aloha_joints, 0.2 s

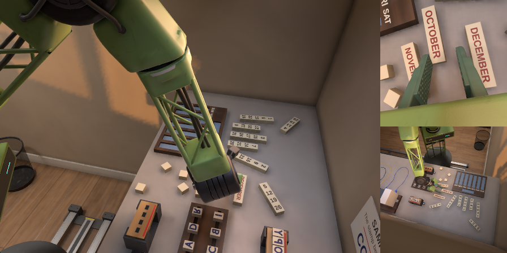R joints 19 45 115 81 40 31, 828 -96 40, 35 55 -75, 84 -54 0, 39. Torso joints 604. Base. Camera 574 -590 702, 22 74 -64, 96 -29 0
[0.324, 0.785, 2.010, 1.405, 0.703, 0.541, 0.37, 0.604, 0.000, 0.000, 0.000]

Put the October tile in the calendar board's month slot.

[0.323, 0.784, 2.013, 1.413, 0.697, 0.537, 0.37, 0.604, 0.000, 0.000, 0.000]
